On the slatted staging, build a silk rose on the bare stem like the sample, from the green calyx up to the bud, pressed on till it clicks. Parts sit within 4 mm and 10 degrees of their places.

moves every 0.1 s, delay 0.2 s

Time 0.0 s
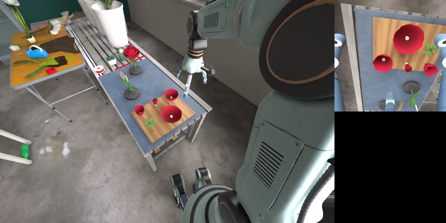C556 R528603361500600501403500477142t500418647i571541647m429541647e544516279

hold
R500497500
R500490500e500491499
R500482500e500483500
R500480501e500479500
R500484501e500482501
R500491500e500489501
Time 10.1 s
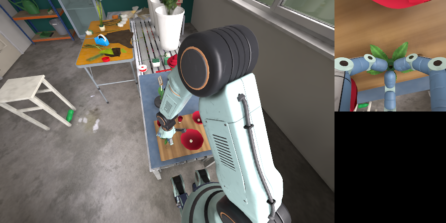C556 R500676321500600500442500418012t500486632i513507633m488506633e521532296

R500490500
R500478501i495497497
R499465504500501500500t500503498i495498497m505498497
R499457509500503500500i496498497
R498454516500506500500
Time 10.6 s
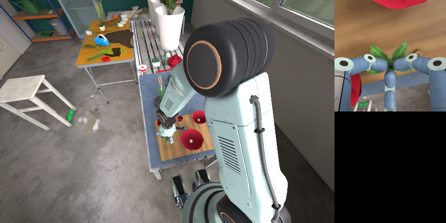C556 R500667322500600500442500419012t500486633i513507633m489506633e525527291

R497456522499510500500i495498497
R495459529499512500500i495497497m505497496
R495463533500512500500
R495466537500511500500
R495469540500512500500i496498498m505498497
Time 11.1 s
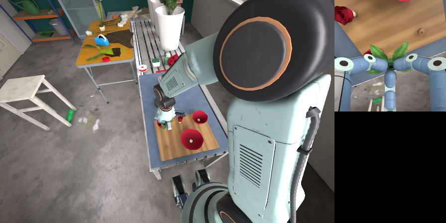C556 R499645333500600500430500428012t500486633i513507633m489506633e531520283

R494474542500512500500
R493476545500511500500
R494480546500511499500i495498497
R493482548501512500500
R493485549501512500500
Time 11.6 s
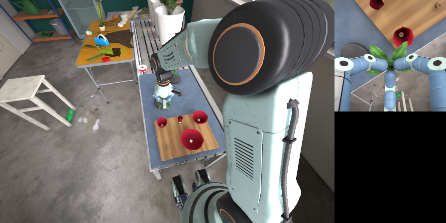C556 R495629358500600499415500447012t500486632i513507633m489506633e531525290

R493487549500512500500
R493491549500512500500
R493494549501511500500
R494499546501510500500
R494504540501508500500
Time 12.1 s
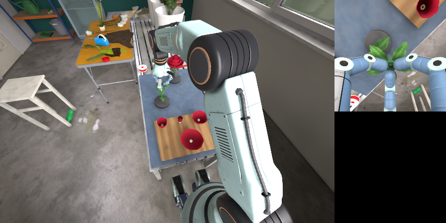C556 R492622384500600499405500467012t500486632i513507633m489506633e525541307

R496509525501505500500
R498511511
R500506504
R500503501
hold
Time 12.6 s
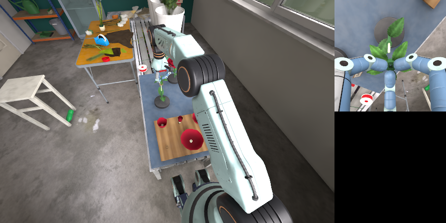C556 R490626396500600499403500475012t500486632i513507633m489506633e523556316

hold
R500509500
R501518501
R501520502
R501517501
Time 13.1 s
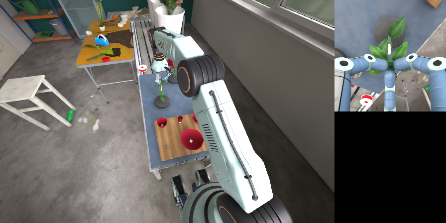C556 R490630396500600500403500475012t500486632i513507633m489506633e523557317

R500514500
R500513500
R500517500
R500522500
R500524500
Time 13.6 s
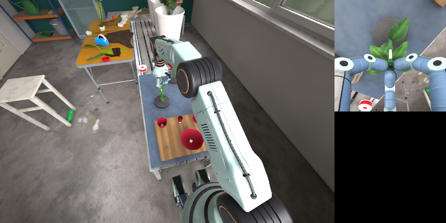C556 R491639396500600500403500475012t500486632i513507633m489506633e522559318

R500522500
R500516500
R500510500
hold
R500501500
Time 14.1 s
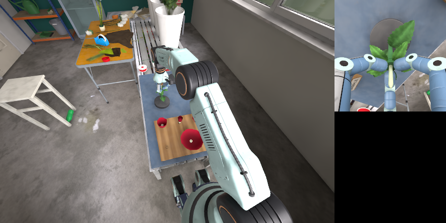C556 R491648397500600500403500475012t500486632i513507633m489506633e522562319

Ri496498498m504497497
Rm504498498
Rt500502498i497498498m503498498
R500500500t500501499i499499499m501499499
R500497500t500499500i501501500m499501500
R500487500t500497500i503502500m497502500
R501476498t500494500i505503500m495503500
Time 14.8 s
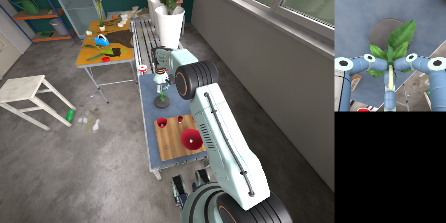C556 R491649397500600500403500475012t500486632i513507633m489506633e522563319

R505465491t500484500i514508500m485509500
R510459483t500482505i523513513m477514512
R517464471t500473513i529517514m471517514
R522476461t500465513i530517511m466520512
R525488455t500461509i534520504m467519505
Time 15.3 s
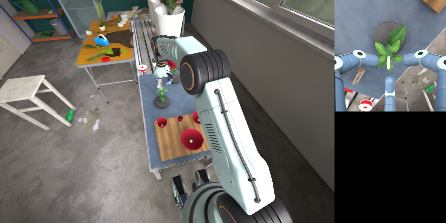C556 R494633391500600500403500475049t500469635i530517640m472516639e524552314

R527498453t500467503i527515500m475514501
R527506453t500480500i518510499m483510499
R527511453t500491499i507504499
R526514455t500495499
R526517456
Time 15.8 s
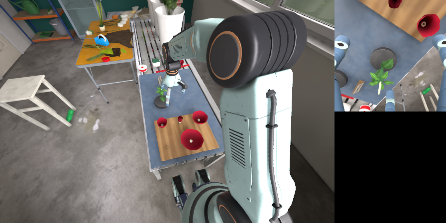C556 R509631364500600501403500475142t500421647i570540647m430540647e535525293

R525519456
R525521456t500499500
R524523457
R524524459
R524526459
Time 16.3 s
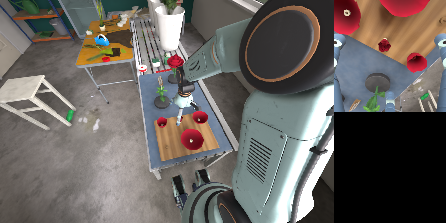C556 R523642340500600500403500475142t500418647i571541647m429541647e541517282

R523528459
R521528463
R519529467500500500500
R513525477
R507519488
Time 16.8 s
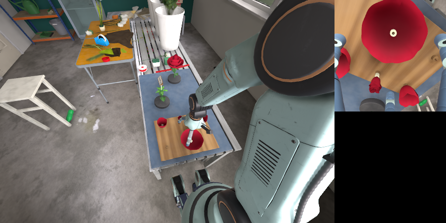C556 R535657319500600500403500475142t500418647i571541647m429541647e543517282

R503510496
hold
R500500500
hold
hold
hold
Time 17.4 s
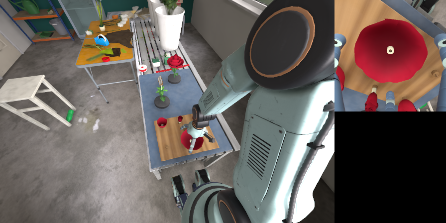C556 R537662316500600500403500475142t500418647i571541647m429541647e543519285

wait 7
R500515499t500506500i495497500m505497500
R501528499t500512500i490494500m510494500
R501523500t500512500i490494500m510494500
R501510500t500510500i491495500m509495500
R500502499t500506500i491495500m509495500
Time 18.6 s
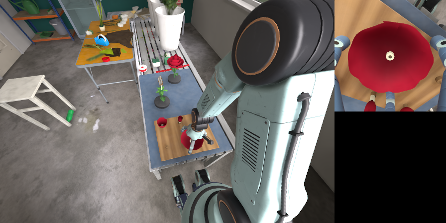C556 R537670316500600500403500475131t500426647i564537647m436537647e542523291

Rt500505500i497498500m503498500
Rt500505500i501501500m499501500
Rt500496500i497499500m503499500
hold
Rt500495500
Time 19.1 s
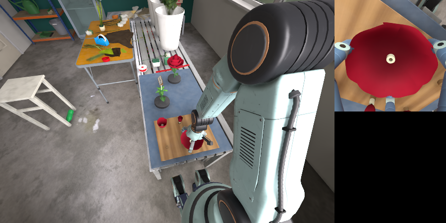C556 R537671316500600500403500475118t500434647i559534647m441534647e541525294

R500498500
R500490500
R499480503
R493472512
R486467523t500504500i495498500m505498500
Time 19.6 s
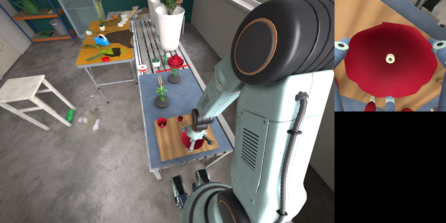C556 R537667316500600500403500475118t500429647i557532647m443532646e542521289

R481467533
R479470538
R477473541i497498501m503498501
R476475541
R475476542
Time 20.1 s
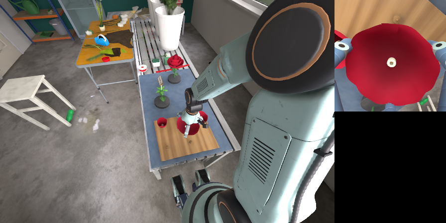C556 R527650333500600500403500475113t500431647i555532646m446531646e541518283

R475477543
R476478543
R476479544
R475481544
R475482543
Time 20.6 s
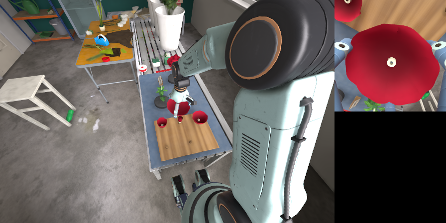C556 R514637357500600500403500475113t500431646i554531647m446531647e536523291

R474482544
R474483545
R474484546
R474486545
R476491542
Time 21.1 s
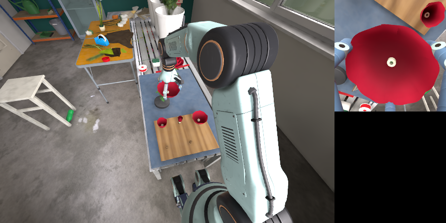C556 R501628378500600499403500475113t500431646i554531647m447531647e531533301

R480496536
R487503523
R494509511
R498506504
R499502501
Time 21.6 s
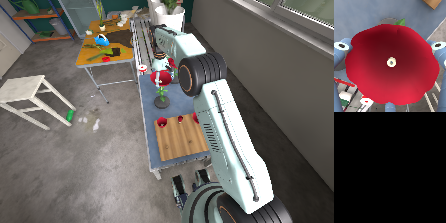C556 R491626396500600500403500475112t500431646i554531647m447531647e523556316

hold
R500500500t500503501i498497500m501499500
R501500500
R504500499
R506500497
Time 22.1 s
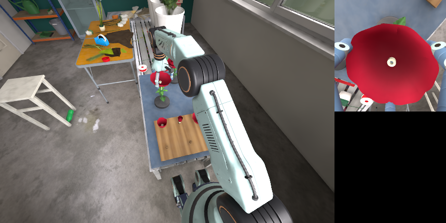C556 R491627396500600500403500475112t500431647i554530647m447531647e523556316

hold
R501499499
hold
hold
R500504500
R500509500
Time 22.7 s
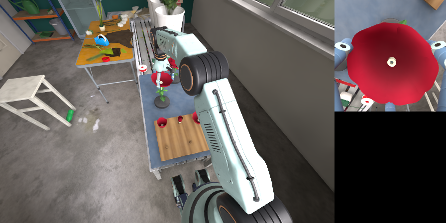C556 R492627395500600500403500475112t500432647i554530647m446531647e524554315

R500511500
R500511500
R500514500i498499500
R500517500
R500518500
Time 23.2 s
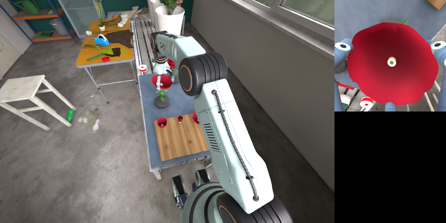C556 R492633396500600500403500475112t500432647i554530647m446531647e524555316

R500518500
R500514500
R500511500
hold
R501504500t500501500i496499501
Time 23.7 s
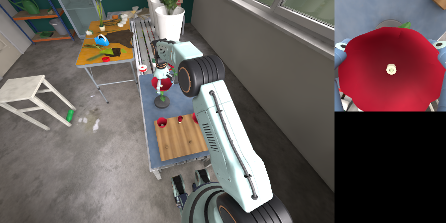C556 R492640396500600500403500475113t500433647i555531646m445531646e523557317

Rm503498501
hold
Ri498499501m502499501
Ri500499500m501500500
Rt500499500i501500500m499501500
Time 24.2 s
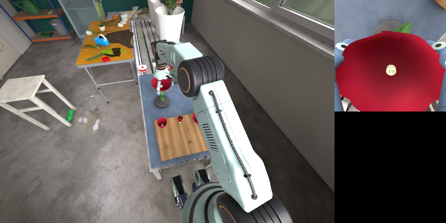C556 R492641396500600500403500475112t500434647i554531646m446531646e523557317

Rt500496500i503501500m497502500
Rt500494500i505503500m495503500
Rt500496500i508505500m493504500
Rt500499500i505503500m494503500
hold
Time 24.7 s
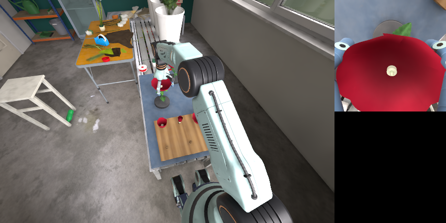C556 R492641396500600500403500475123t500428647i559534647m440535646e523558317

hold
hold
hold
Rm501499501
hold
Rm502499501
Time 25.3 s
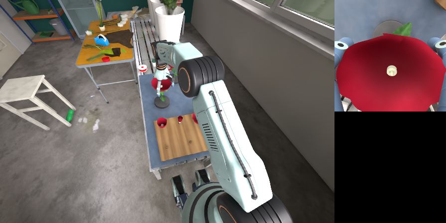C556 R492641396500600500403500475127t500429647i561535647m437536647e523557317

hold
Rm503498500
hold
Rt500496499i503502500m499501500
R499500501m497502500
R497500502m496502500
R496500502t500499500m498501500
R496500501
R498500501
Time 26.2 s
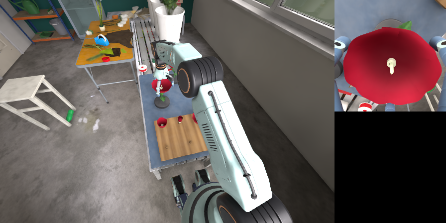C556 R491641396500600500403500475133t500425646i565537646m435537647e523559318

hold
hold
hold
hold
hold
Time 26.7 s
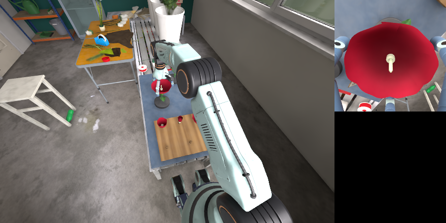C556 R491641396500600500403500475134t500425646i565537646m435537647e522559318

hold
Rt500497500i503502500m498502500
R500499500
R500498500t500497500
R500496500m499500500
R500489500
R502479498
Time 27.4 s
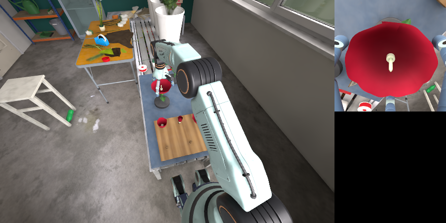C556 R491640396500600500403500475140t500422646i568539646m433539646e522559318

R509471493
R519468488
R530476480
R538487474
R542498471
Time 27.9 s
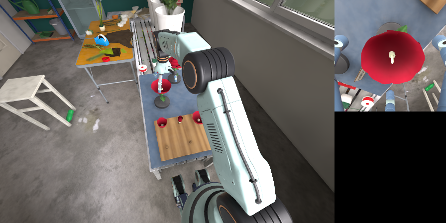C556 R499627391500600501403500475140t500422646i568539646m432539646e528546311

R543506471
R542512472
R541515472
R540518472
R539521473
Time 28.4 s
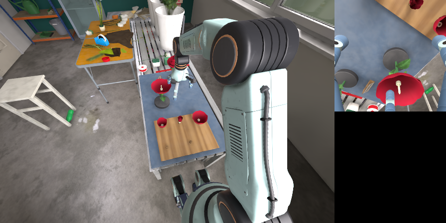C556 R521630376500600501403500475140t500422646i568539646m432539646e539530299

R538523474
R538525475
R536527476
R535530476
R531532478
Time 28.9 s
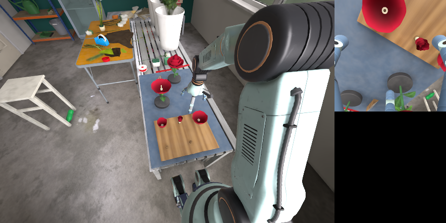C556 R542644361500600500403500475140t500422646i568539646m432539646e546525295

R527534481
R517529488
R508522494
R502511499
hold
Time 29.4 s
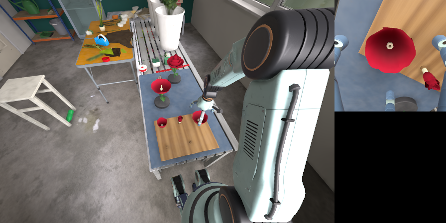C556 R554660353500600500403500475140t500422646i568539646m432539646e550529300

R500500500
hold
R500501500t500507500i494497500m506497500
R501507500t500513500i489494500m511494500
R501513499i490494500m511494500
R501515499t500508500i490494500m510494500
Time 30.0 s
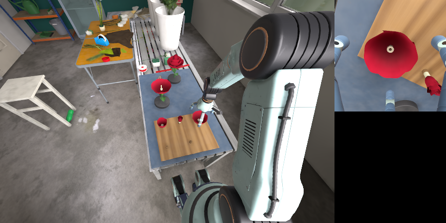C556 R554661353500600500403500475134t500425647i565538647m435537647e550529301

R500512500t500505500i490494500m510494500
R500506500t500504500i490494500m510494500
Rt500505500i490494500m510494500
Rt500507500i490494500m509495500
Rt500508500i496497500m504498500
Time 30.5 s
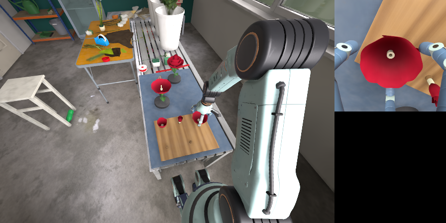C556 R555667353500600500403500475098t500439647i548528647m453527647e551532304

Rt500509500i501501500m500501500
Rt500509500
Rt500498500i496498500m504499500
Ri494497500m505497500
R500499500t500498500i492495500m507495500
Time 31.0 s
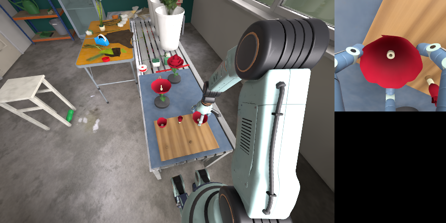C556 R555667353500600500403500475090t500449647i547527647m454527647e551532304

R500490500i494497500m506497500
R498478501
R491467506
R483460512
R475460518
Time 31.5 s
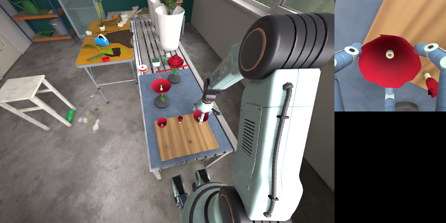C556 R553658354500600500403500475088t500445647i545524647m455524647e550528299

R469464522
R465468524
R463471525
R462475526
R461476527m504498500
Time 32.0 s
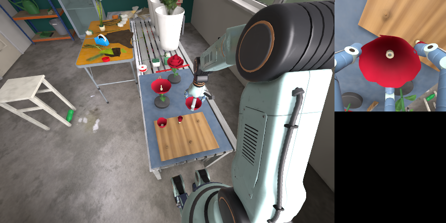C556 R538640364501600500403501475087t500445647i544524647m456524647e545525295

R461478527
R459478528
R459481528
R459482528
R458485529
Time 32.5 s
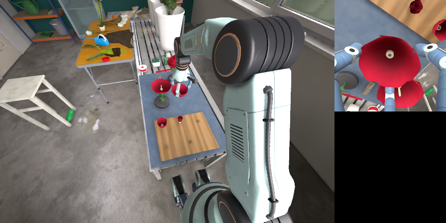C556 R514626380500600500403500475087t500445647i544524647m456524647e536533302

R459487528t500502500
R462492527
R467497523
R479505515
R490510507m503498500
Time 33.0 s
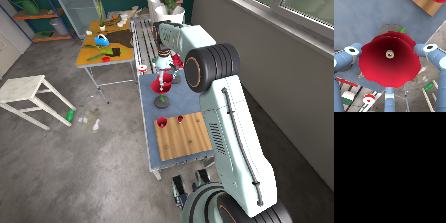C556 R493620394501600500403500475086t500446647i543524647m457524647e525551314

R497507502
Ri497498500
hold
hold
R500504500
R500509500
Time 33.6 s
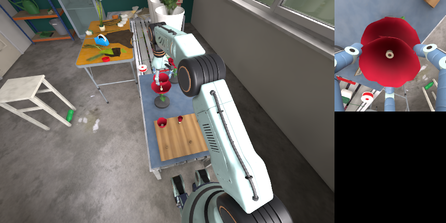C556 R491623396500600500403500475086t500446647i543523647m457523647e523555316

R499511500
R500512500
R500517500
R500521500
R500518500
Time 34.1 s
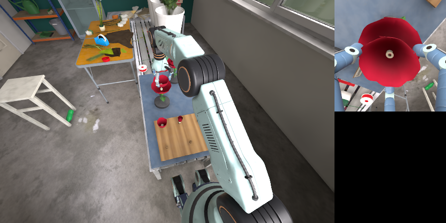C556 R490627396500600500403500475085t500446647i543523647m457523647e523556316

R500510501
hold
R500501500i498499500
Ri497500500m503500500
hold
